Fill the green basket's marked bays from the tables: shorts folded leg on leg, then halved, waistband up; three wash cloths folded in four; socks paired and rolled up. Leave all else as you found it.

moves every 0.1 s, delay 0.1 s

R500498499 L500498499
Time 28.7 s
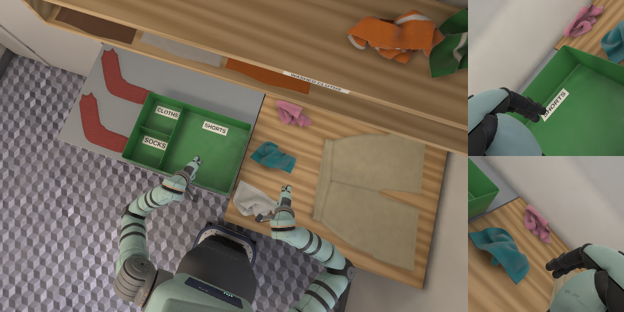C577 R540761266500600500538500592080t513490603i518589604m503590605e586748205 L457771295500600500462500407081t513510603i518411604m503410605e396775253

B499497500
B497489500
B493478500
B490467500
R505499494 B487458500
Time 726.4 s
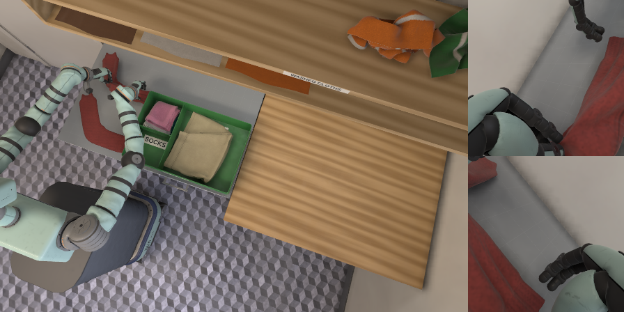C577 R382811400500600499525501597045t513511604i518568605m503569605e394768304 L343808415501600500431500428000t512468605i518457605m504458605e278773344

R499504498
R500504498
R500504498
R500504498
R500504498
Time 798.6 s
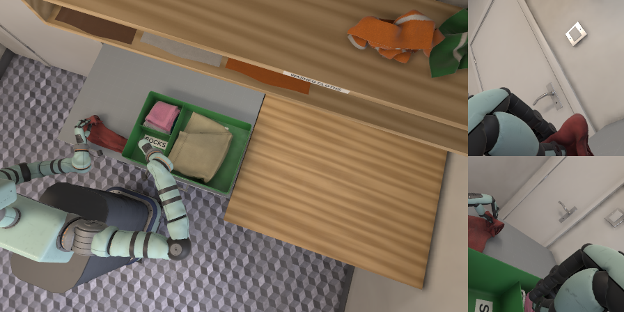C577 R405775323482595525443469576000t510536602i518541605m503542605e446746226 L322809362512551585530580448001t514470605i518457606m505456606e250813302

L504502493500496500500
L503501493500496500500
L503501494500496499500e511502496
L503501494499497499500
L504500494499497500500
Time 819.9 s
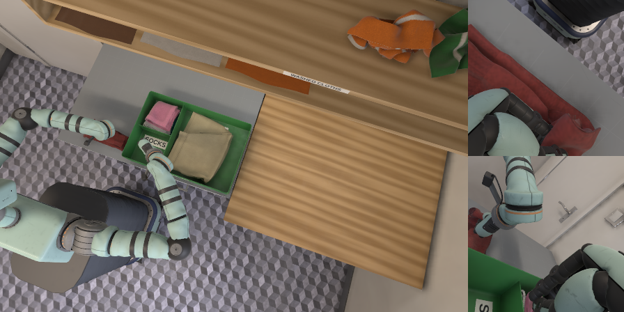C577 R405775323482595525443469576000t510536602i518541605m503542605e446746226 L329810351415536537466407513002t513474605i518460605m504458605e290755346

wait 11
Rt500501499
hold
hold
hold
hold
hold
hold
hold
hold
hold
hold
Rt499501500
hold
Rm500498499
hold
hold
hold
hold
L501499499
L503500498500499500500
L504500497
L504500496
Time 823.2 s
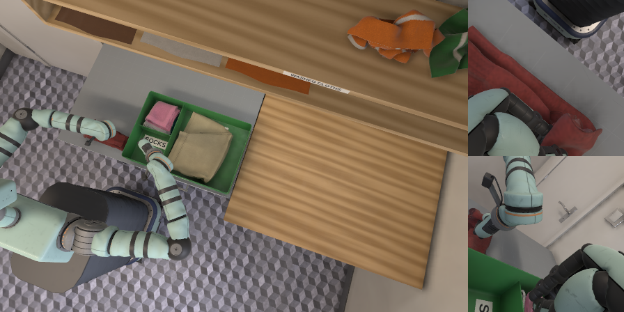C577 R405775323482595525443469576000t510536602i518541605m503542605e446746226 L330810350415536537466407513002t513474605i518460605m504458605e291755346

L504500497
L503500497500499500500
Rt500502500 L501500498
hold
hold
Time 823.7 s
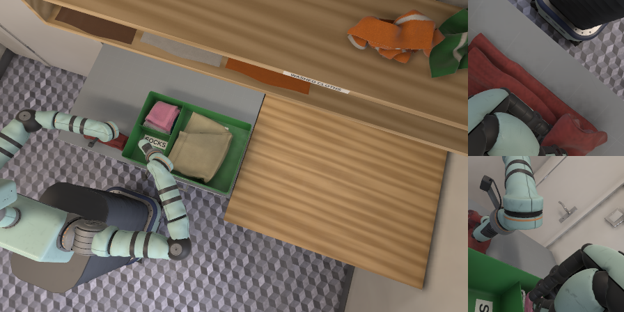C577 R405775323482595525443469576000t510536602i518541605m503542605e446746226 L333811349414536536466407512002t513474605i518460605m504458605e293755345

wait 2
L499498499
hold
Lt503470487i498515492m500507496
L498496500t501489495i500497499m499493499
L497495500t500507499i500480501m499481500
L497495500t500513499i500478500m499484500
Rt500501499 L498495500t500516500i499479499m500484500
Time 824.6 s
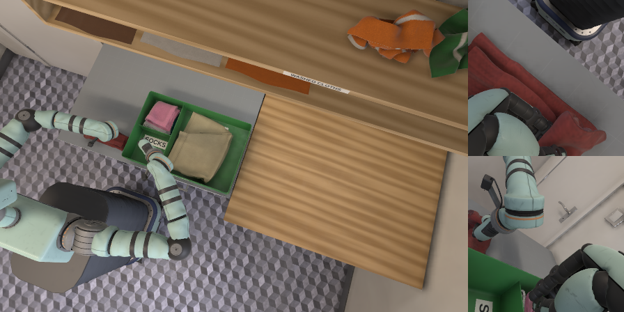C577 R405775323482595525443469576000t510536602i518541605m503542605e446746226 L332810349414536536466407512008t513473604i518453605m504450605e293754345

L498495499t500509500i500491499m500492500
L497495499t500503500i500498500m500496500
L497495500
L498495500t500499500
L498495500
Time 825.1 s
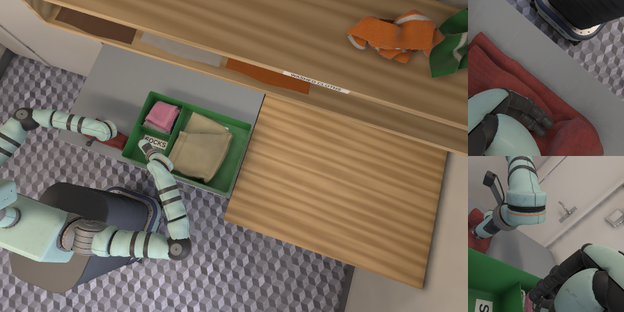C577 R405775323482595525443469576000t510536602i518541605m503542605e446746226 L332809349414536536466407512038t513486604i518435605m503436605e292753346

hold
hold
hold
hold
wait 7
Rt499502500 L498493500499501495500t500506500i500494500m500494500
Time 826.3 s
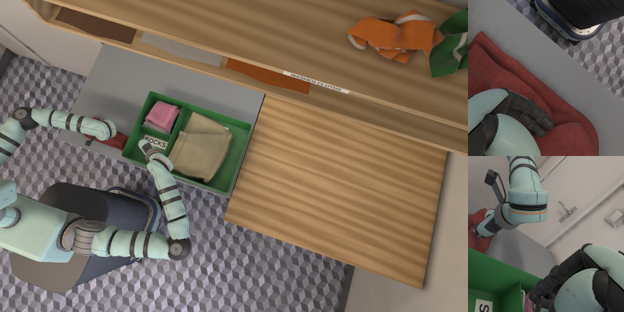C577 R405775323482595525443469576000t510536602i518541605m503542605e446746226 L332808349414536536466407512037t513486604i518436605m503436605e292752346

L498488500497502490500t500512500i500488500m500488500
L498487500496503488500t500513500i500487500m500487500
L498487500496503487500e478509506
L497488500495503487500
L497489501495504487500
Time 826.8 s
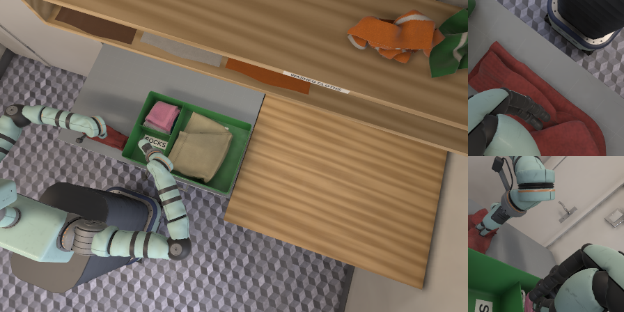C577 R405775323482595525443469576000t510536602i518541605m503542605e446746226 L332804350422550537453414518061t513497604i518424605m503424605e283753349

L496490503495505486500
L494490504494506486500
L492491505494506486500
Rt500501499 L491491506494506486500
L491492507494506486500
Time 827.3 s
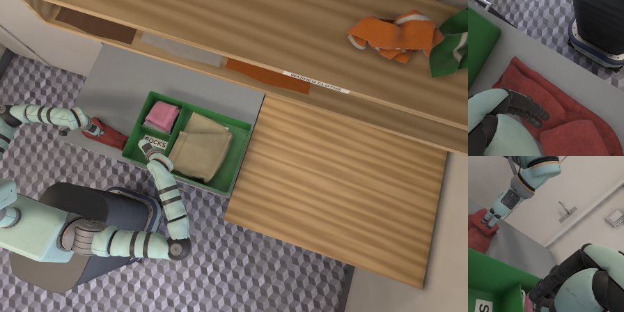C577 R405775323482595525443469576000t510536602i518541605m503542605e446746226 L330799352445575536433434533065t513500604i518422605m503422605e268760351

L490493507494506485500e476523493
L490494507494507485500
L490495508495507486500
L490497507494506486500
L491498507493506486500
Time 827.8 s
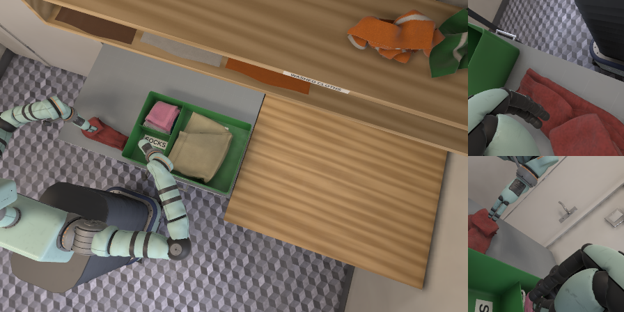C577 R405775323482595525443469576000t510536602i518541605m503542605e446746225 L326796356473591532423460549065t513500604i518422605m503422605e254771347

L491498507492507487500
L491499507492507488500
L492499507492507488500e494515490
L493499506492507488500
L493500506492506488500
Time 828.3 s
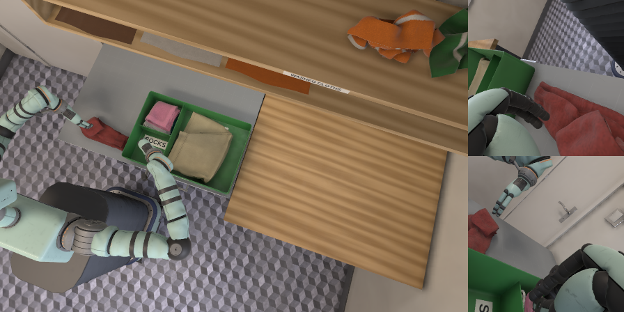C577 R405775323482595525443469576000t510536602i518541605m503542605e446746225 L323796359498598521423485562065t513500604i518422605m503422605e246780341

L492500506492506489500
L492500506492506489500
L493500506493506490500
L494501505494505491500
L494501505494505491500
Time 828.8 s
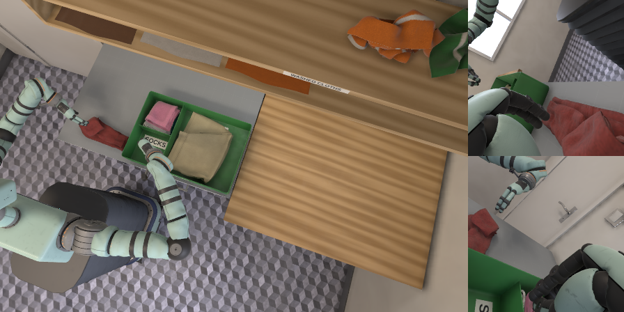C577 R405775323482595525443469576000t510536602i518541605m503542605e446746226 L320797363523597502432515572065t513500604i518422605m503422605e244784338

hold
hold
L499499499500500500500
hold
Rt499502500 Lt500495500i500503500m500503500
L497502500500501500500t500493500i500505500m500505500
